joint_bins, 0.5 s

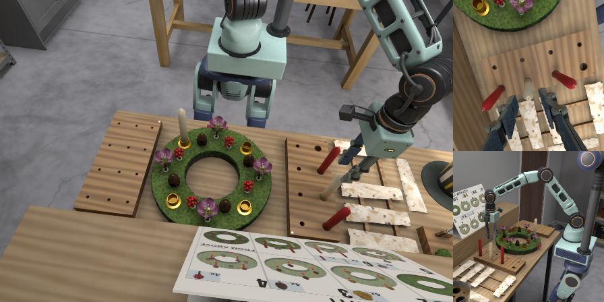R joints -24 35 14 83 -9 64 130, 493 308 174, -1 -1 -100, -100 -1 1, 40. Torso joints 426. Base. Camera 853 7 716, -56 0 -83, -11 99 7

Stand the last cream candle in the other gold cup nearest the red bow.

126 131 128 124 127 129 129 74 128 128 128 128
